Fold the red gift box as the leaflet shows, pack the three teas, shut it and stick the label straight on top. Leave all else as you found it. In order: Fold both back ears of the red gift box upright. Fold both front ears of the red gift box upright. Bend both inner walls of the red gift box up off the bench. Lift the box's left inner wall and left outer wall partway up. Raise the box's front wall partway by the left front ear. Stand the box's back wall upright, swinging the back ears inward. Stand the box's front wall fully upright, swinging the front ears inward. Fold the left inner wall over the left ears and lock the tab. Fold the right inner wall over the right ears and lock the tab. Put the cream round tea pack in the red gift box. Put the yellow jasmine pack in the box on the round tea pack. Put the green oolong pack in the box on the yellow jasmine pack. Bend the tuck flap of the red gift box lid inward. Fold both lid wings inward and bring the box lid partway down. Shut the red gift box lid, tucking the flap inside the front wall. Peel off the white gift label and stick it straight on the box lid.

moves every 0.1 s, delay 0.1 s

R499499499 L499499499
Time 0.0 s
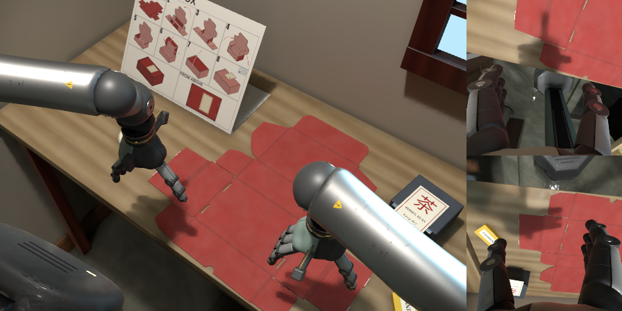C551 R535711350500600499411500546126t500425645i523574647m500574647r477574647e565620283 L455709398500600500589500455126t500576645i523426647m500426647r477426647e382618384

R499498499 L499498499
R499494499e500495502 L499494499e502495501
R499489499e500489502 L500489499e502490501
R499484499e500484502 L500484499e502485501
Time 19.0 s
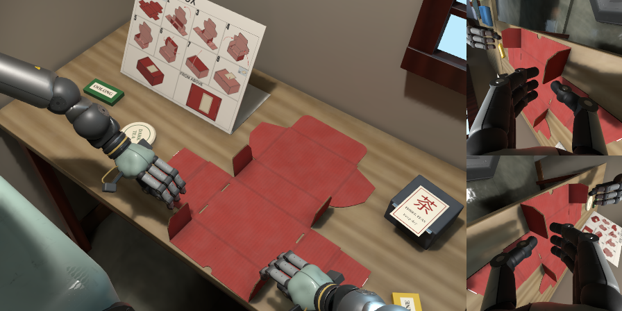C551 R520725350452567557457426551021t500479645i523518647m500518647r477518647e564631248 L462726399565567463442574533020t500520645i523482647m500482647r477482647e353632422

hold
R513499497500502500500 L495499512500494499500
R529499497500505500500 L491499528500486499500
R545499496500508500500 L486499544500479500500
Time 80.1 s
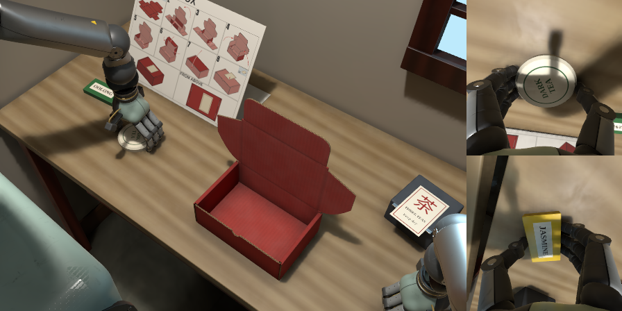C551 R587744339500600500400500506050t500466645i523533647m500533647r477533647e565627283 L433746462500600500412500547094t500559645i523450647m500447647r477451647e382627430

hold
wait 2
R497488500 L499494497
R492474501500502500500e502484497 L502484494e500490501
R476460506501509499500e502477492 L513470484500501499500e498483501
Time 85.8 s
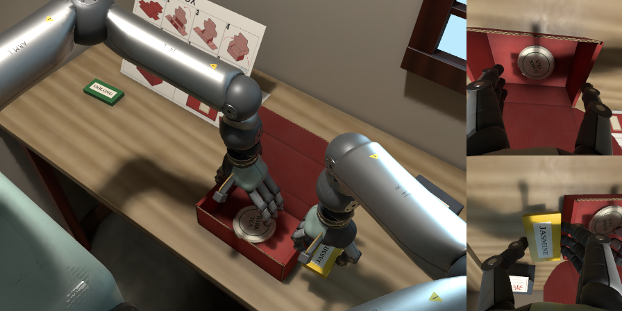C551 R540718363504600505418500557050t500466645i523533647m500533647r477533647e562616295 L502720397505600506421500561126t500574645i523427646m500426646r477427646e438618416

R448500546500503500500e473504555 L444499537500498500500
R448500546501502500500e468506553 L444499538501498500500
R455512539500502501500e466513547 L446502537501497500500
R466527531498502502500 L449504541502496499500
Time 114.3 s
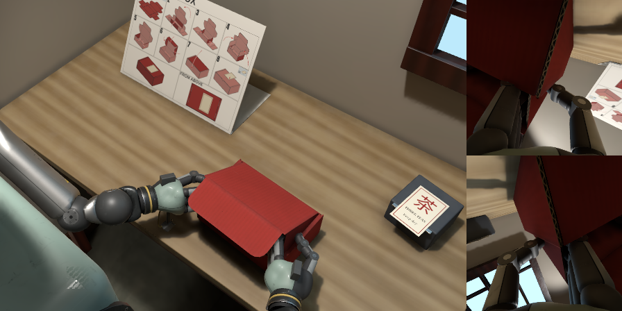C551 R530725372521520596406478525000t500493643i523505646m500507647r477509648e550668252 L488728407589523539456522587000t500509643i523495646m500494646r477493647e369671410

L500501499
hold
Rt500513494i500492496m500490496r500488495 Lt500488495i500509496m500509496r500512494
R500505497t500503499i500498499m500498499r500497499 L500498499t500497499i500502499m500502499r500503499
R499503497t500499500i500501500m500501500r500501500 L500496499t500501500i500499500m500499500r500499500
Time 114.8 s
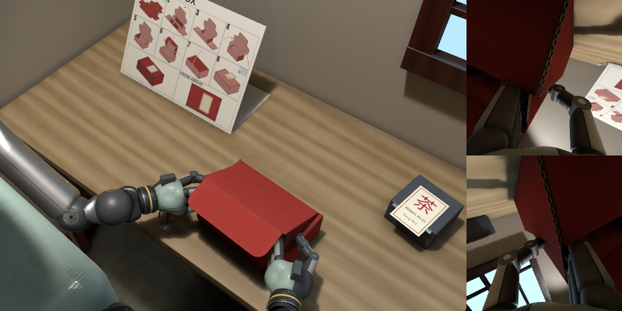C551 R530725372521520596406478525000t500493643i523505646m500508648r477510648e550668252 L488728406589523539456522587000t500509644i523495647m500494646r477493647e369671410

R499502497 L500496499
Rt500499500m500500499r500500499 Lt500501500i500499500m500499500r500500499
Rt500499500i500500499m500500499r500500499 Lr500500499
R497498498498501498500t500496500i500503499m500503499r500503499 L498497497501499501500t500503499i500496500m500497500r500497499
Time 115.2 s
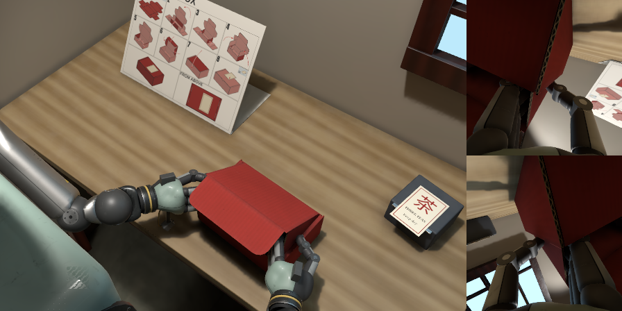C551 R530725371521521595406479526001t500491643i523507647m500510648r477512649e550668252 L488727407589522540456521587002t500512644i523494647m500492646r477490648e368671410

R492492493492505496500t500490500i500510499m500509499r500508498 L494490491502495508500t500508500i500490500m500492500r500491499
R487486485487507496500t500483501i500515500m500512499r500510499 L488485484501493514500t500514500i500486500m500488500r500488499
R482484475485504502500t500486502i500512501m500509500r500507500 L479485477496496514500t500512501
R483486470486500508500t500493502i500506501r500503500 L474487478490500512500r500495500e482480508
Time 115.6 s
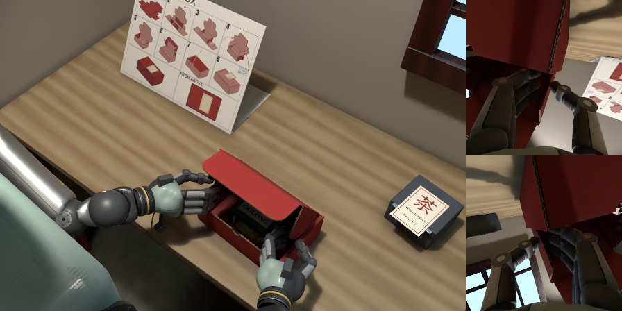C551 R526722366528533590407486534020t500481644i523518646m500518646r477520647e550667250 L484723402583534545448514584019t500520644i523484647m500484646r477482646e368671410

R496488473488496513500t500499501 L474488491485504509500t500502500e473455519
R510491477490493515500 L476490505483507507500t500498500e464437521
R517492479490492516500 L476492511482509507500m500499500
R518492479490492516500 L476493512483509507500
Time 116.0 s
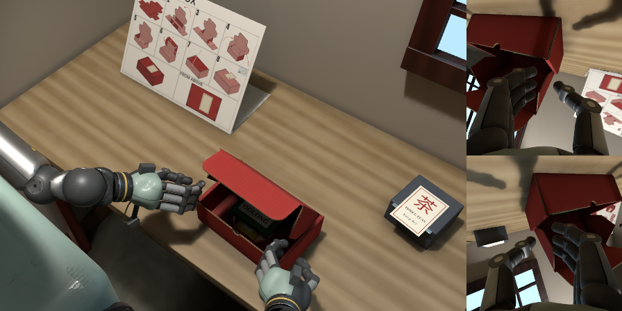C551 R526717355514553584408475531026t500477645i523521647m500521647r477521647e555651239 L473718399580552530451525584027t500524645i523479647m500480646r477479646e356655416

R515494482492493512500 L479495510486506506500
R508497490496496507500 L488498506
hold
R501500500
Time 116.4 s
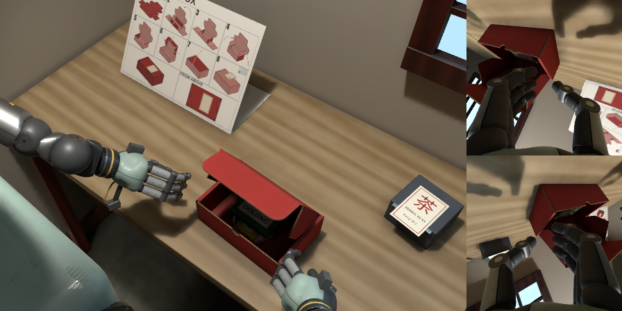C551 R530715349500561579411464527026t500477645i523521647m500521647r477521647e556636229 L466717403578561516455535582026t500523645i523479647m500479647r477479646e345638416

hold
L499499500500501500500
hold
L499499499500500500500
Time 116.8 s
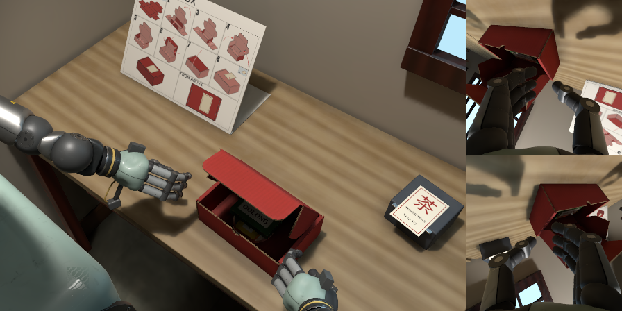C551 R531716350500561579411464527026t500477645i523521647m500521647r477521647e556636229 L466717403578561516456535582026t500523645i523479647m500479647r477479646e344638416

R500499499
hold
hold
R499500499
R499500499499500500500 L499499500499499500500t500502500i500498500m500498500r500498500
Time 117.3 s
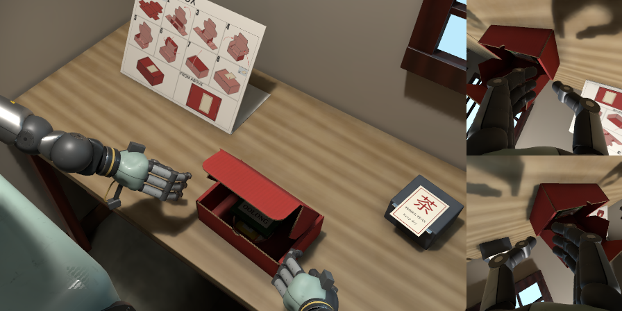C551 R531716349500561579411464527026t500477645i523521647m500521647r477521647e556636229 L467717403578561516456535582026t500523645i523479647m500479647r477479646e345638416

R505501503496500503500 L501494501492496500500t500505500i500494500m500495500r500495500
R513503509493499506500 L504487502483491500500t500509500i500491500m500491500r500492500
R523507515487497512500 L507481504474487500500t500509500i500491500m500491500r500491500
R532509520481495518500e517497542 L509476505467483500500
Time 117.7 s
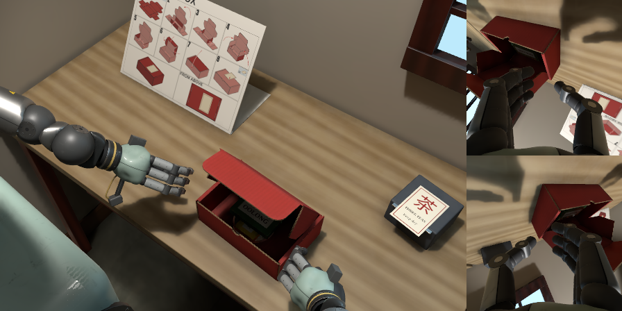C551 R534717352494567574413461529026t500477645i523521647m500521647r477521647e557635231 L468713404576563512448549570037t500528645i523473647m500473647r477473646e344636416

R536509523478495521500e519497556 L510474506464481500500
R536509523478496520500 L510474505464481499500
R532508521479496518500 L508475504467483499500
R525506519482496516500e506497572 L506479504471485500500
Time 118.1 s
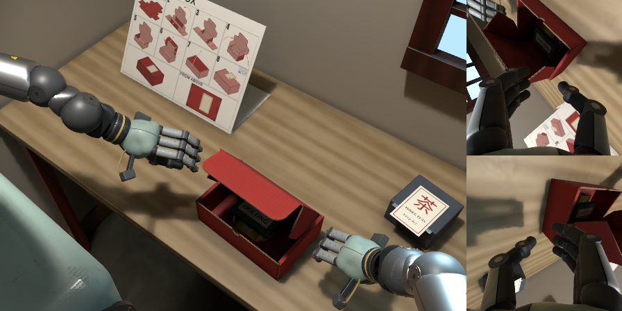C551 R550722361467581549424446538026t500477645i523521647m500521647r477521647e564635253 L473702406576565500436574520046t500533645i523469647m500468647r477468646e346631418

R520506518485497514500e501492573 L505481503474486500500
R519505522487497512500e492491578 L506480503474486500500
R517503532492498506500 L508477505468483499500
R513503542498500501500 L513474503465482499500
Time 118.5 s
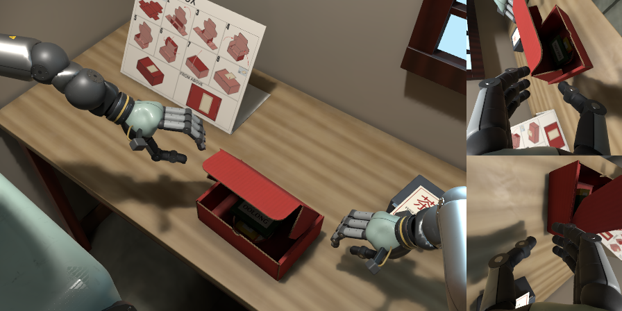C551 R558725371449581530434441546026t500477645i523521647m500521647r477521647e564632284 L476693408577563490437573475047t500533645i523469647m500468647r477468646e346628419

R505506546 L524475493471485499500
R497509545 L536479482482490500500e534500517
R487516538 L548484471491495500500
R479521529 L553487466
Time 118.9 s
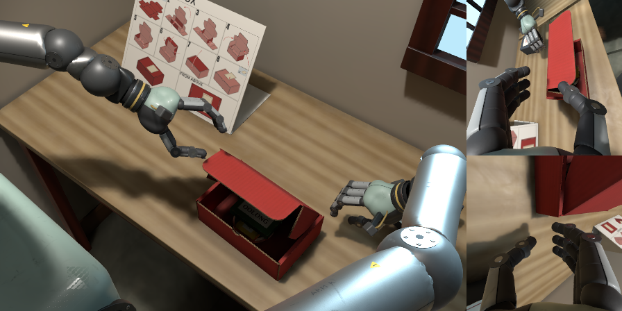C551 R559728391448581529434441547026t500477645i523521647m500521647r477521647e553635311 L488684404580557484447558438047t500533645i523469647m500468647r477468646e353628422

R477521517 L548496468
R479517506 L538502475
R484511499 L527505482
R489506496 L517505488
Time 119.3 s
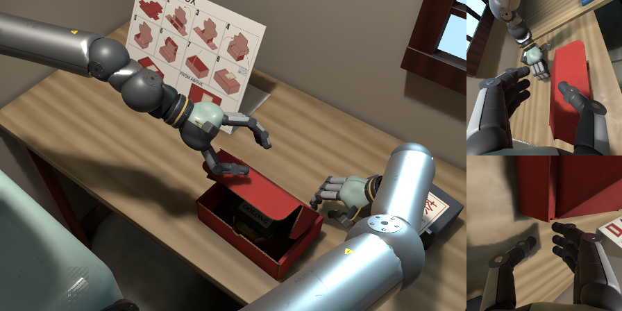C551 R550737398449581529434441547026t500477645i523521647m500521647r477521647e546642319 L508683392581557484447557437047t500533645i523469647m500468647r477468646e376631429

L507504495
L501501498
hold
L499499499
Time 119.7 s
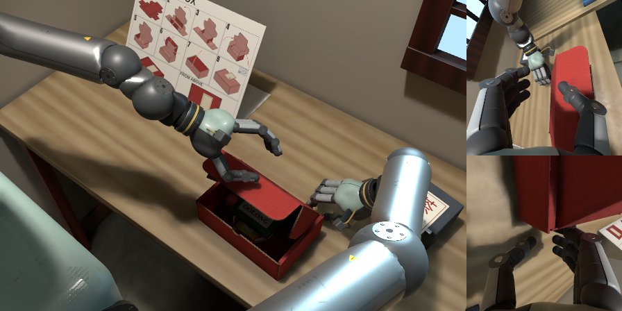C551 R548738397449581529434441547026t500477645i523521647m500521647r477521647e547643318 L512684390581557484447557437047t500533645i523469647m500468647r477468646e382634429

hold
hold
R498498497 L500499499
hold
L500499499
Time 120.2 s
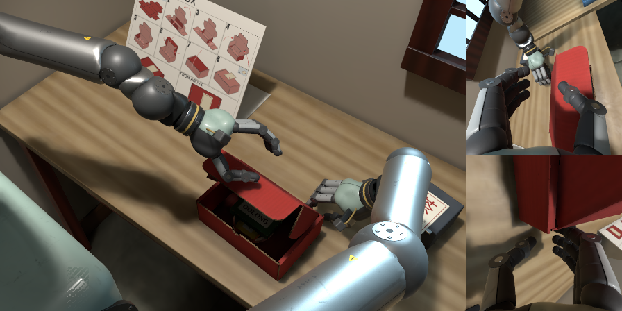C551 R548738397449581529434441547026t500477645i523521647m500521647r477521647e547643317 L512684391581557484447557437047t500533645i523469647m500468647r477468646e382634429

hold
R499499498
hold
L498504498
L495512497
